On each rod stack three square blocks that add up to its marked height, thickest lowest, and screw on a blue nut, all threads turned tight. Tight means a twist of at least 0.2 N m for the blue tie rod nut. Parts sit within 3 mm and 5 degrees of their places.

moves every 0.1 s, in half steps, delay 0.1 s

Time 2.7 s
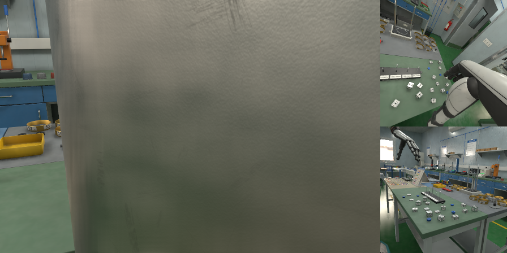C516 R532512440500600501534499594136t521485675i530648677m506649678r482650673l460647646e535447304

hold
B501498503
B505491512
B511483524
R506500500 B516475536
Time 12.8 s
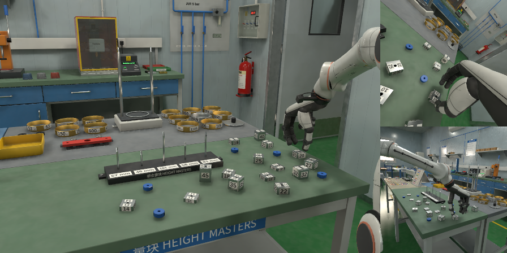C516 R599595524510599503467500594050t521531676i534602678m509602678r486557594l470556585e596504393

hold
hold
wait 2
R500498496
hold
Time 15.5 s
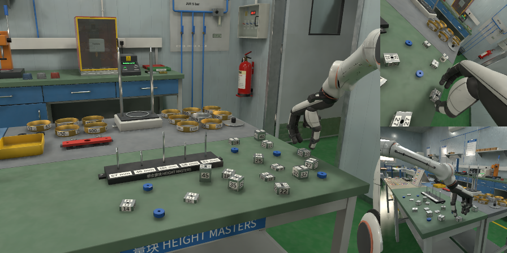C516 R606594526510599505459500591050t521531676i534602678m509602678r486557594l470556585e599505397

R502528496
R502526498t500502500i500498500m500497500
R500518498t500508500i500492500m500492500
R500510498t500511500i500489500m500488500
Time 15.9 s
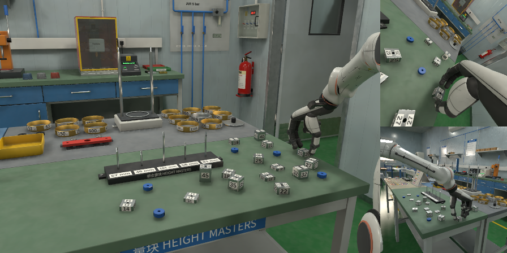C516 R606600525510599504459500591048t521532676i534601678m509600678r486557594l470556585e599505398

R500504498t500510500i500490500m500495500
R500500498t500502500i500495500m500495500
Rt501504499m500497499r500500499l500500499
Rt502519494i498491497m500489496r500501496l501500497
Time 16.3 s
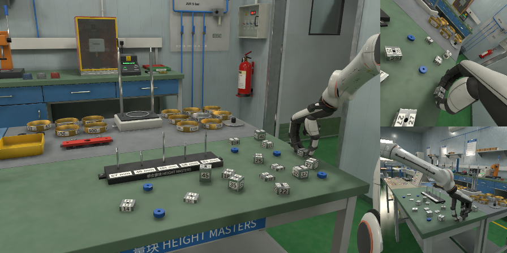C516 R606601525510599505459500591032t521539677i534592678m509592678r486557594l470556585e599505398

Rt504533489i497485495m499484493r500500496l501501496
Rt504534488i497484495m499484493r500500496l501501496
R498496498t503536487i498482494m499482492r500500496l501501496
R490486497t503535488m500482493r500500496
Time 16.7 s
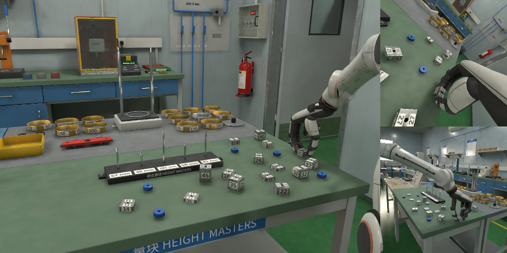C516 R606601525510599505459500591029t522541676i533591678m508591677r486557589l470557580e599505398

R476474492t503534488r500501496l500501497
R457452487500500500500t503532489i497484495m499483493r500501496l500501497
R439432482t503529491i497486496m499485494r500501496l500501497
R429420481t502526492i498487496m499486495r499501496l500501497
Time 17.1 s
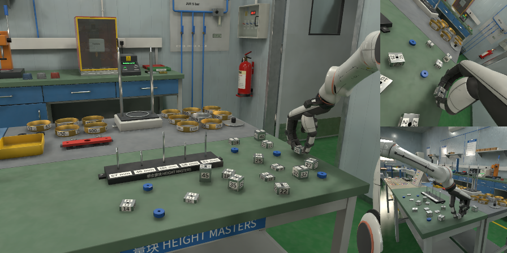C516 R599595523510599505459500591029t521541676i533591678m509591678r486558584l470558576e596504393

R427420481t502524492i499488496m499487495l500501497
R425420479498502500500t502523493m499488495r499502498
R427424479t502522494i498489497
R425426479t502525493i498488497m500487495r500502499
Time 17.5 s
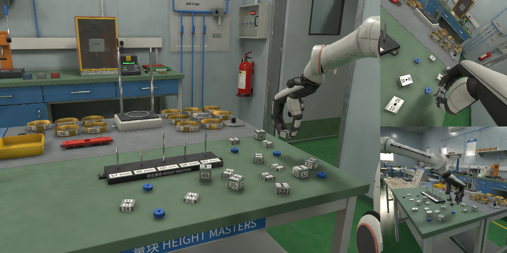C516 R583578519510599504460500592029t521541676i534591678m509591678r486559580l469559573e594502385

R421430478t502527492i498487496m500486495r500502499
R414438476
R408452473t502526492
R404474473
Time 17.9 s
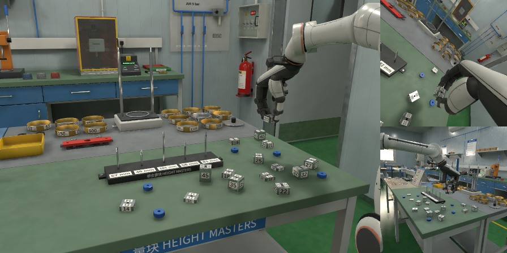C516 R568565515510599504460500592029t521541676i534591678m509591678r486561580l469559572e592502382

R400488471500502502500t502524493i498488497m499487495
R400496473
R400498471
R400498471
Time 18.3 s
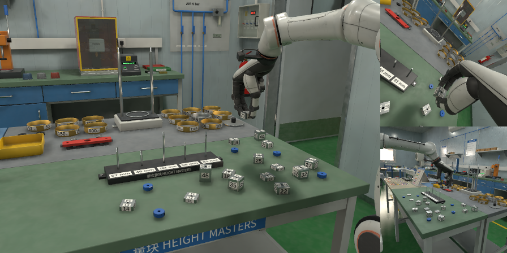C516 R546562509510599504462500592029t521541676i533591678m509591678r486561580l469559572e590502381

R400498471t502522494i499489497m499488496
R400498473500500500500
R400498471t501521494
R402498471500500502500i499490497m500489495
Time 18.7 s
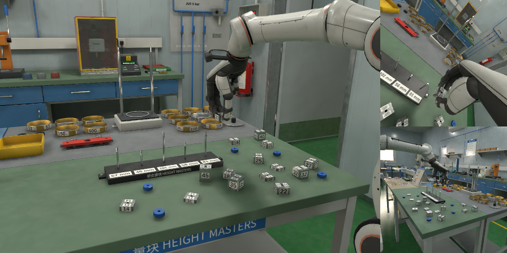C516 R521562503511599504462500592029t522540676i534591678m509591678r486561580l469559572e585502385

R400498471t501520495
R400498473m499490496
R404498473500500502500i498491497m499490496
R402498471
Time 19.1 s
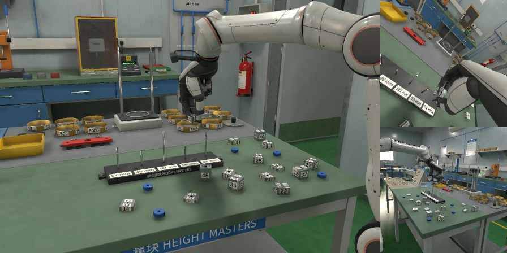C516 R499562497510599504462500593030t521540676i534591678m509591678r486561580l469559572e577505390

R402498471500502502500
R402502471
R406510473t502522494i499490497m500489496
R415528476
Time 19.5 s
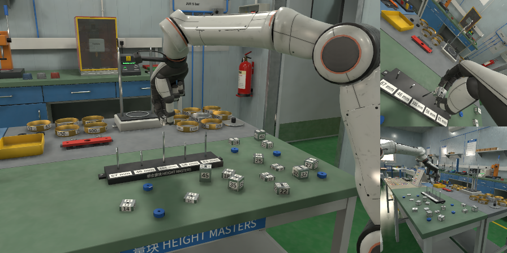C516 R479562492510599504463500593030t521540676i533591678m509591678r486561580l469559572e567508394

R429546479
R451560484500500502500
R474562492
R490550495
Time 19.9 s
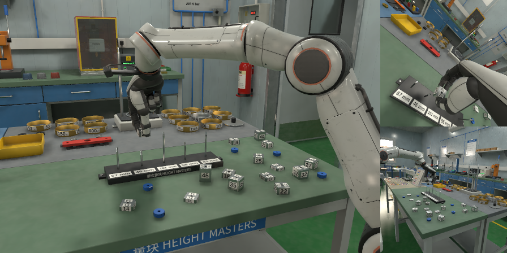C516 R462574488510599504464500593030t521540676i534591678m509591678r486561580l469559572e557513397

R500528498
R504510498
hold
hold
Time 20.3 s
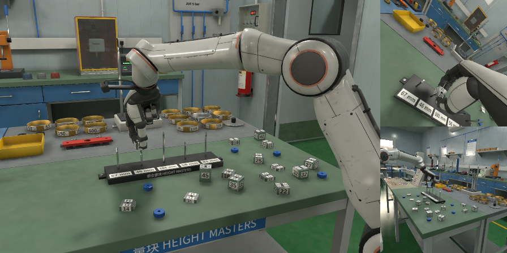C516 R461580487509599504463500593030t521540676i534591678m509591678r486561580l469559572e557513397

hold
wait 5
R506494500
hold
hold
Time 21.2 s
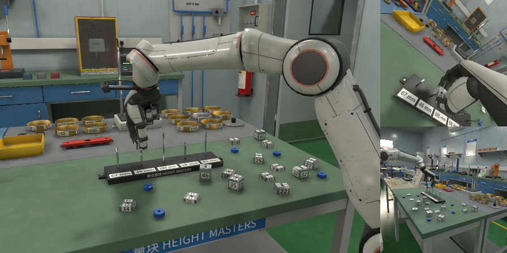C516 R462580487509599504463500593030t521540676i534591678m509591678r486561580l469559572e557513397

hold
R502500500500500498500
R502504502
R502506502500500498500
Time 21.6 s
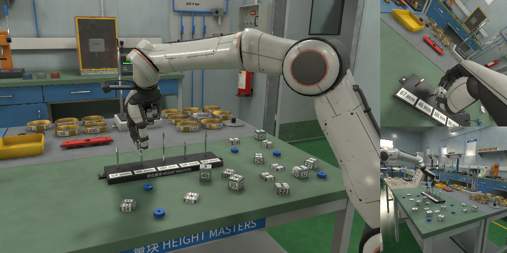C516 R462580488510599504463500593030t521540676i534591678m509591678r486561580l469559572e557513397

R502504502
hold
hold
hold
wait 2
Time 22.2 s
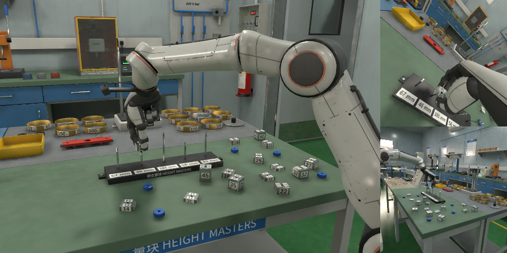C516 R462581488511599504463500593030t521540676i534591678m509591678r486561580l469559572e556514397

R502498500
R500500498
R500502498500502500500
R502504498
R504508500
